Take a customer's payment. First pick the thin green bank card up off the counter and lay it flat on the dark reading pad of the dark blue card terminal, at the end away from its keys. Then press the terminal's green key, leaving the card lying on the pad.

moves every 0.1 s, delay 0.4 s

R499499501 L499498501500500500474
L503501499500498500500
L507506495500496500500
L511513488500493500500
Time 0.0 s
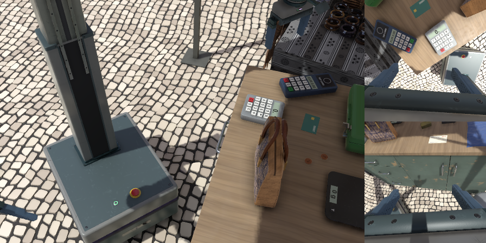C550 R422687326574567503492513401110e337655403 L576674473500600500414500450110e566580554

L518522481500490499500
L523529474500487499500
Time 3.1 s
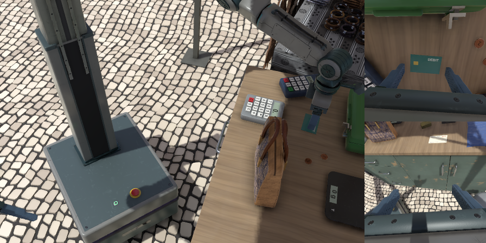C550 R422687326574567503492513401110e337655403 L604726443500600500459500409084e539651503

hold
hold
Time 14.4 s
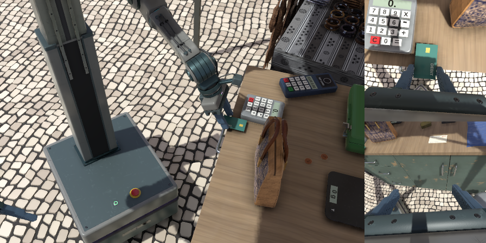C550 R422687326574567503492513401110e338655403 L538727443542589486467501406047e470666528

L555497531500521501500
L555498531500521500500
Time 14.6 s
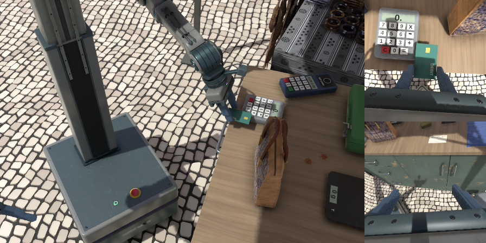C550 R422687326574567503492513401110e338655403 L542720445542589483463500407047e475665533

L554498531500522500500
L553498531500522500500
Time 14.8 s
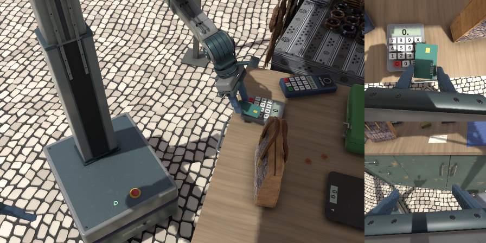C550 R422687326574567503492513401110e337655403 L551717450539590479452500412047e487662541

L553498532500521501500
L554497531500521500500
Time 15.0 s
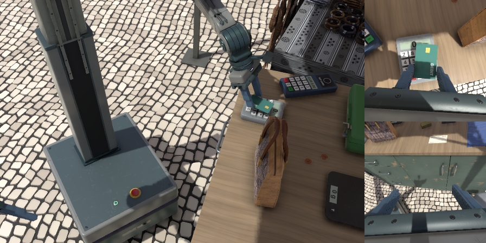C550 R422687326574567503492513401110e338655403 L561717455535590474441500419047e502655549

L554497531500521500500
L554498531501521500500
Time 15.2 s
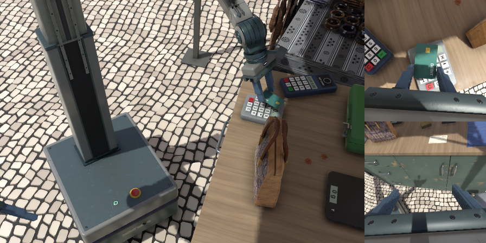C550 R422687326574567503492513401110e338655403 L571717461531590470430500428047e515646556

L554498532501521500500
L553497532500521500500
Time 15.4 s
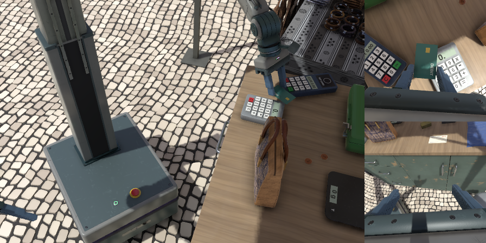C550 R422687326574567503492513401110e338655403 L581717466526590466421500438047e526637560

L553497531500521500500
L552499531500519500500
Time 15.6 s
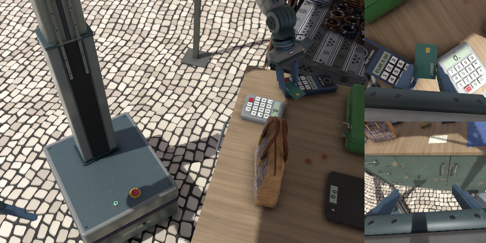C550 R422687326574567503492513401110e337655403 L591717471522590463414500450047e535629561

L549502529500516499500
L537509522500510499500
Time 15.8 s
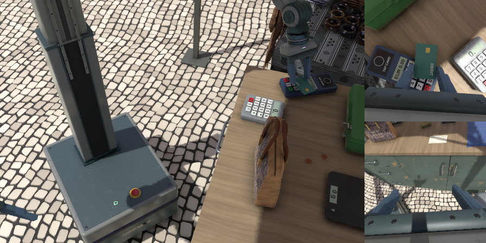C550 R422687326574567503492513401110e338655403 L601717477516591461408500461047e540625560

L523514514
L509512506
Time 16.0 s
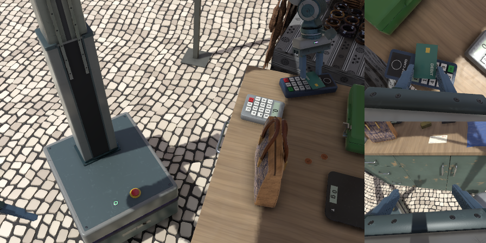C550 R422687326574567503492513401110e338655403 L611717483511591459404500473047e545622558

hold
hold
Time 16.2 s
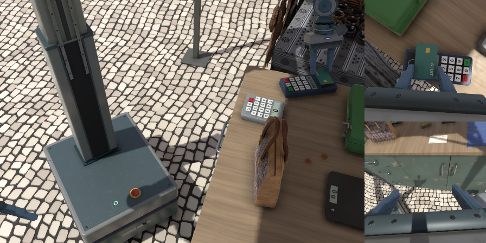C550 R422687326574567503492513401110e337655403 L620718488507591458402500483047e547624553

hold
hold
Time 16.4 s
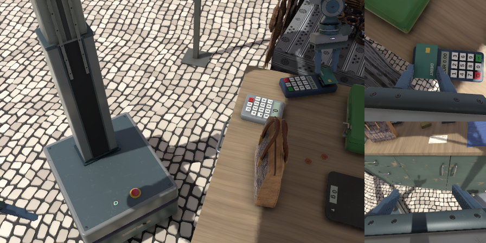C550 R422687326574568503492513401110e337655403 L624721490506591458401500485047e549627548

hold
hold
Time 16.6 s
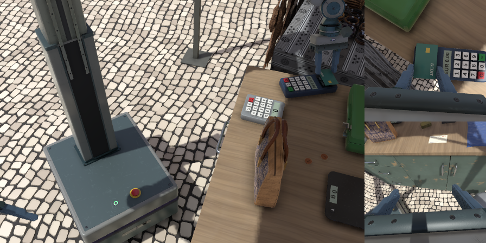C550 R422687326574567503492513401110e337655403 L624722490506591458401500485047e548628546

hold
L498498500
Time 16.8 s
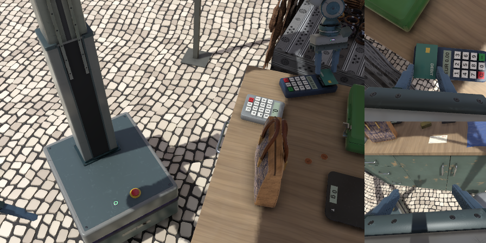C550 R422687326574567503492513401110e337655403 L624722490507591458401500485047e548628546

hold
hold
hold
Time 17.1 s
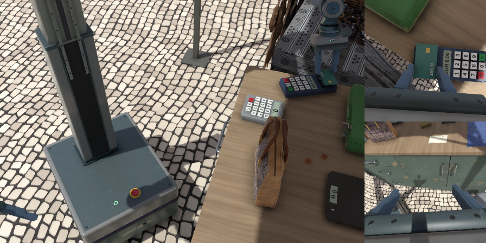C550 R422687326574567503492513401110e337655403 L624722490507591458401500485047e548628546

L498503501
L498507501
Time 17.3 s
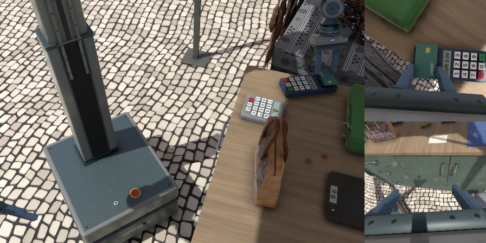C550 R422687326574567503492513401110e337655403 L624722490507591458401500485047e548628546

L498510501
L498508501
L498505500
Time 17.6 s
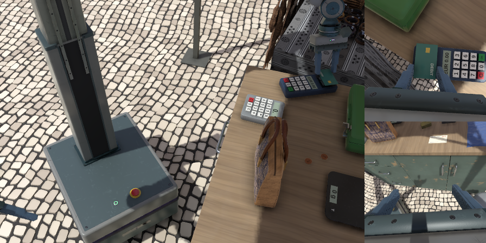C550 R422687326574567503492513401110e337655403 L624722490507591458401500485047e548628546

L498501500500500500509
L499499501
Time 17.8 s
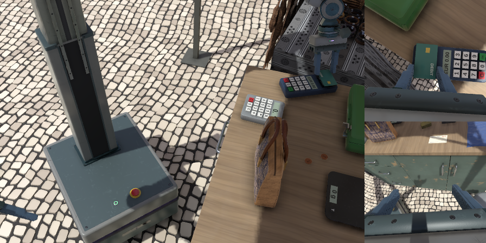C550 R422687326574567503492513401110e337655403 L624723490507591458401500485047e548629546

hold
hold
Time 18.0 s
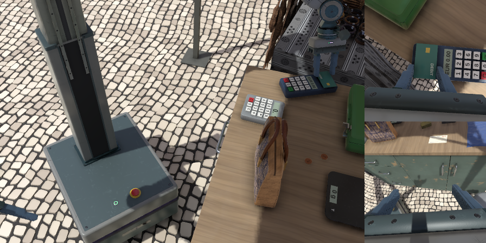C550 R422687326574567503492513401110e337655403 L624725490507591458401500485047e548631544

hold
hold
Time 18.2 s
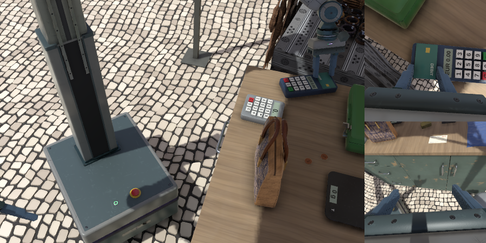C550 R422687326574567503492513401110e337655403 L624726490507591458401500485047e547631544

hold
L499498500
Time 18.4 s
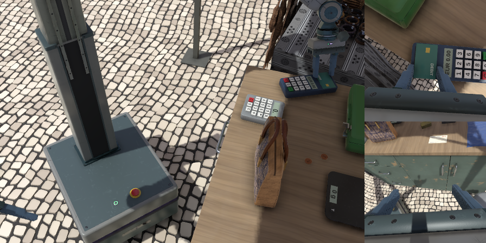C550 R422687326574567503492513401110e337655403 L624726490507591458401500485054e547631544

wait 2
L498489500500499500500
L495480498500496500460
L482476490499488499460
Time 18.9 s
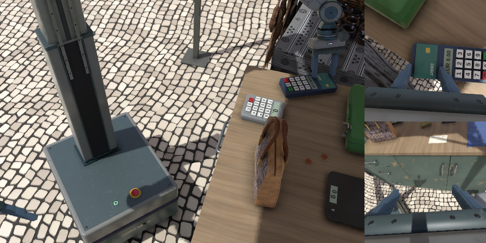C550 R422687326574567503492513401110e337655403 L624726490507591458401500485056e547631544

L466480481498479499460
L454487474497473499500
L450492472496471499460
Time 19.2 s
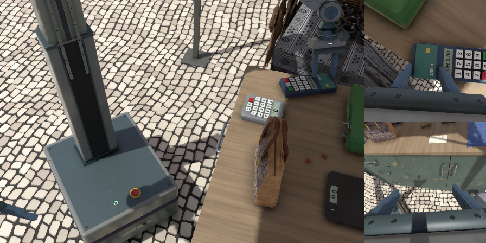C550 R422687326574567503492513401110e337655403 L624725490507591458401500484056e547631545

L449496470496472499472
L450498470496473499500
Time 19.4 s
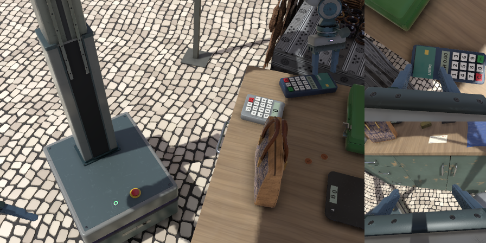C550 R422687326574567503492513401110e337655403 L622721489509591459402501479056e547627550

L460503476497480499500
L473510485
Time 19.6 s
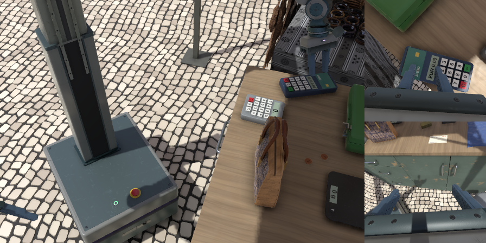C550 R422687326574567503492513401110e337655403 L614718485517590460407501463028e545623557

L486510493
L494506497
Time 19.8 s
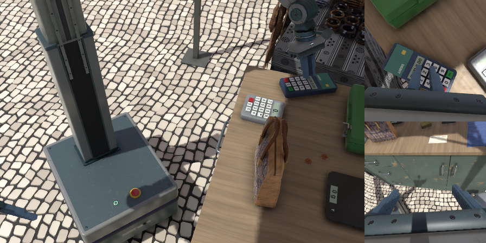C550 R422687326574567503492513401110e337655403 L605718480524589462415501448015e541624561

hold
hold
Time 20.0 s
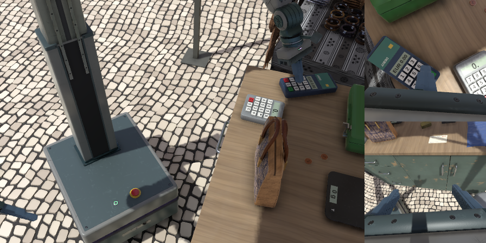C550 R422687326574567503492513401110e338655403 L597718475530588464423500436000e536628562

hold
L499501501
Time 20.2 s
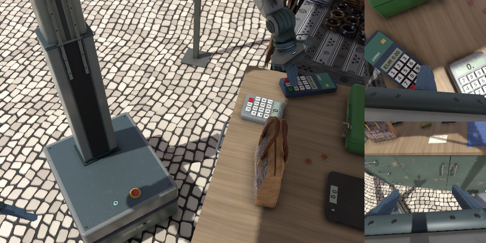C550 R422687326574567503492513401110e338655403 L594721473532588465425500433000e533632561

L499504501
L499508501
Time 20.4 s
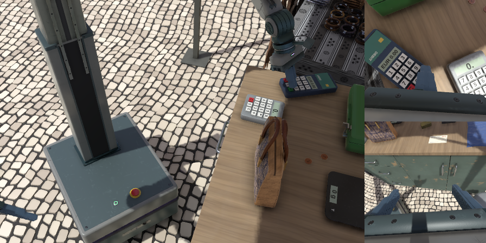C550 R422687326574567503492513401110e338655403 L593721473532588465425500434000e532632561

L499510501
L499510500
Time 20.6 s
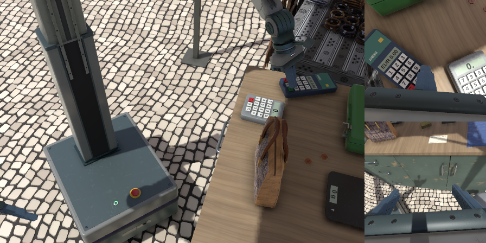C550 R422687326574567503492513401110e338655403 L593721473532588464425500434000e532632561

L499508500
hold
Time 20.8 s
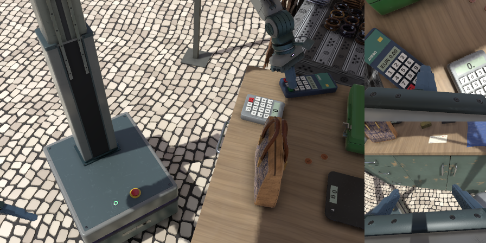C550 R422687326574567503492513401110e337655403 L593722473531588464425500434000e532633560

hold
L499504501
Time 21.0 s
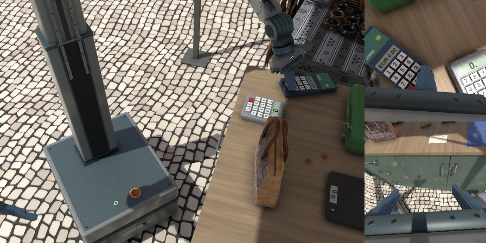C550 R422687326574567503492513401110e337655403 L593725473531588464425500434000e531635559

hold
hold
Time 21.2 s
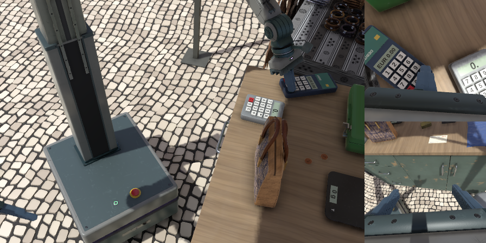C550 R422687326574567503492513401110e338655403 L593725473532588464425500434000e530636559

L499495501
L499486502
L497469504
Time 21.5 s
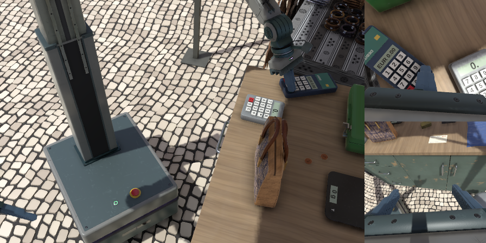C550 R422687326574567503492513401110e338655403 L593725473532588464425500434000e530636558

L493457508500500500540
L486452515500500500540
L481456520500500500540
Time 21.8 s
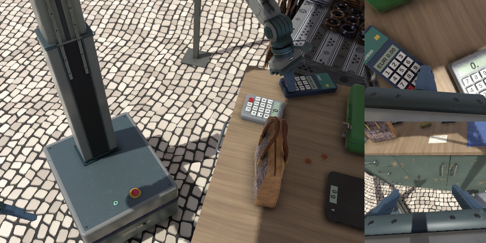C550 R422687326574567503492513401110e338655403 L593725473532588464425500434000e530636559

L481466519500500500540
L484476514500500500540
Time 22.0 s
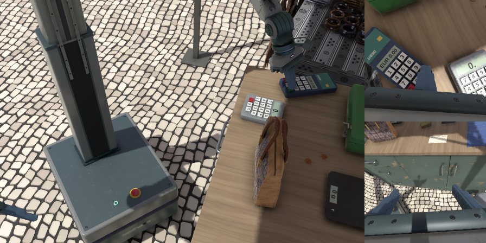C550 R422687326574567503492513401110e338655403 L593721473532588465425500433000e532632561

L490487508500500500540
L495494504500500500540
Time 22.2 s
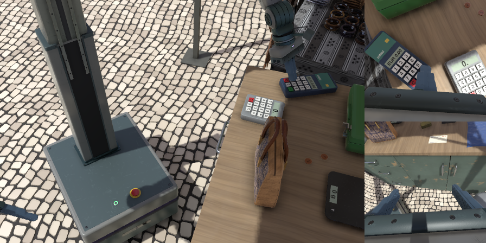C550 R422687326574567503492513401110e338655403 L591713475532588465425500433000e538621566

L498498501500500500530
hold
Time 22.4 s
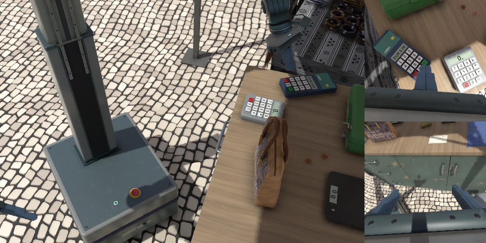C550 R422687326574567503492513401110e337655403 L588706479532588465425501433010e545607570

hold
hold
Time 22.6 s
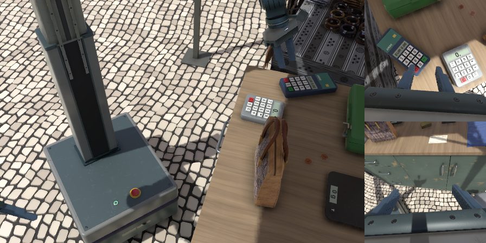C550 R422687326574567503492513401110e338655403 L586703481532588465425501433050e549600570

hold
hold
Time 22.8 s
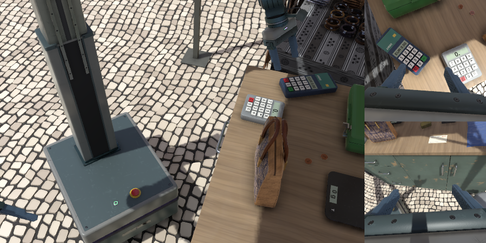C550 R422687326574567503492513401110e338655403 L586703481532588465426501433080e549599569

hold
hold
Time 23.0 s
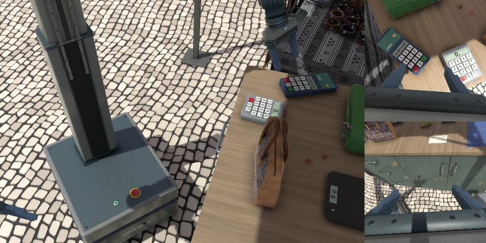C550 R422687326574567503492513401110e338655403 L586703481532588465425501433080e549599569

hold
hold
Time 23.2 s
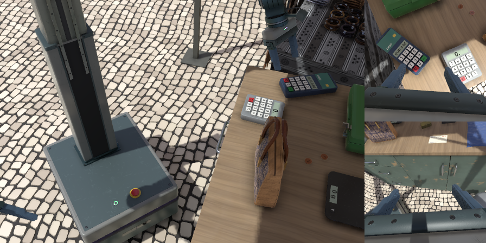C550 R422687326574567503492513401110e338655403 L586703481532588465425501433080e549599570

hold
hold
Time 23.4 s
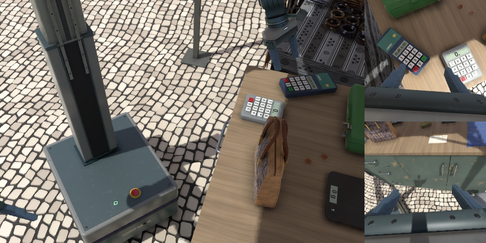C550 R422687326574567503492513401110e338655403 L586703481532588465425501433080e549599570

hold
hold
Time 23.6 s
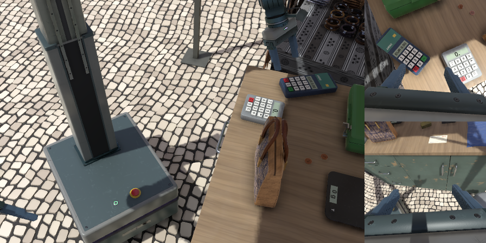C550 R422687326574567503492513401110e338655403 L586703481532588465425501433080e549599570

done
